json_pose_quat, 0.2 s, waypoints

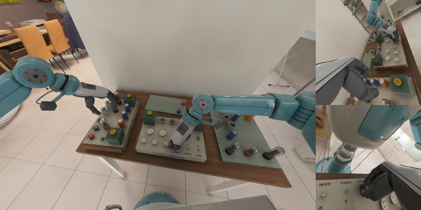R 332 -120 82, 3 -3 -100, -53 85 -4, 16, tips 16 30 125, 21 62 125, 4 60 126. L 460 175 215, 1 1 -100, -43 90 0, 45, tips 15 -17 124, 21 -77 125, 4 -77 125. Base. Head -6 47. Camera 145 -8 551, 68 -7 -73, -11 -99 0
{"right": {"position": [0.332, -0.120, 0.082], "rotation": [0.010, -0.277, 0.961, -0.019], "gripper": 0.016, "thumb": [0.016, 0.030, 0.125], "index": [0.021, 0.062, 0.125], "middle": [0.004, 0.060, 0.126]}, "left": {"position": [0.460, 0.175, 0.215], "rotation": [0.003, -0.221, 0.975, 0.002], "gripper": 0.045, "thumb": [0.015, -0.017, 0.124], "index": [0.021, -0.077, 0.125], "middle": [0.004, -0.077, 0.125]}, "base": [0.000, 0.000, 0.000], "head": [-0.108, 0.812]}

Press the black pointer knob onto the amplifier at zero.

{"right": {"position": [0.333, -0.120, 0.076], "rotation": [0.011, -0.278, 0.960, -0.024], "gripper": 0.000, "thumb": [0.016, 0.041, 0.122], "index": [0.020, 0.056, 0.123], "middle": [0.005, 0.053, 0.123]}, "left": {"thumb": [0.016, -0.017, 0.124]}}
